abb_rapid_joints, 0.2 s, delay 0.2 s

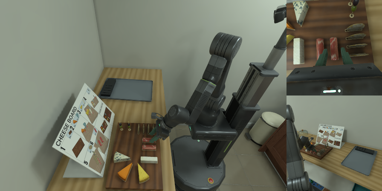R joints -47 28 114 -56 27 96, 462 253 60, 51 -1 -86, 0 -100 1, 39. Torso joints 412. Base. Camera 516 774 782, 0 -78 -63, -100 -2 2
MoveAbsJ [-46.9,28.2,114.1,-56.0,27.1,95.6], vmax, fine, tool0;
g_MoveTo 39.4;
Set_torso [411.9];
Set_base [0.0,0.0,0.0];

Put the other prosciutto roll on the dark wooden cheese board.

MoveAbsJ [-52.4,17.7,110.6,-40.1,39.4,81.4], vmax, fine, tool0;
g_MoveTo 79.4;
